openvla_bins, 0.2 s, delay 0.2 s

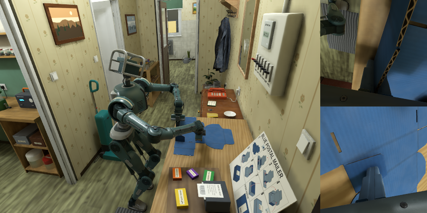R 295 227 1359, 24 48 84, 14 -88 46, 0. L 145 185 1497, -2 99 11, 98 4 -22, 3. Base. Camera 856, -7 -89 -44

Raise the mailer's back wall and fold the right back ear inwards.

140 130 118 103 134 127 1 128 128 128 128 128 128 2 128 128 128
